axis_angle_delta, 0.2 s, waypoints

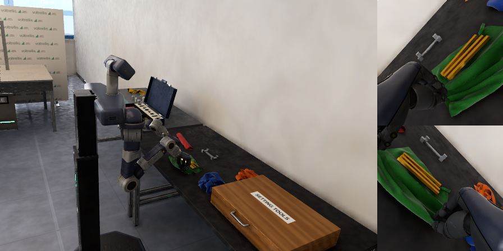R 435 -101 897, 9 0 -100, 97 22 9, 0, tips 14 38 125, 21 51 126, 4 49 126, -12 47 122, -28 49 109. L 466 107 900, 8 1 -100, -98 15 -8, 0, tips 15 -43 125, 21 -53 126, 4 -50 125, -12 -50 121, -28 -52 110. Base. Camera -312 -1577 1799, 43 83 -35, 90 -43 8

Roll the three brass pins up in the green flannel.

right position: -0.9 -0.1 0.2; rotation: 0.01 -0.62 0.78 1.9; gripper: 0.0; thumb: 0.3 2.2 -0.8; index: -0.1 -1.2 -0.4; middle: 0.1 -0.7 -0.4; ring: 0.0 0.0 0.0; little: 0.0 0.0 0.0
left position: -1.0 -0.1 0.3; rotation: -0.08 -1.00 0.01 0.7; thumb: 0.0 -0.1 -0.1; index: 0.0 0.4 -0.1; middle: 0.0 0.0 0.0; ring: 0.0 -0.1 0.0; little: 0.0 -0.1 0.0
base: 0.0 0.0 0.0
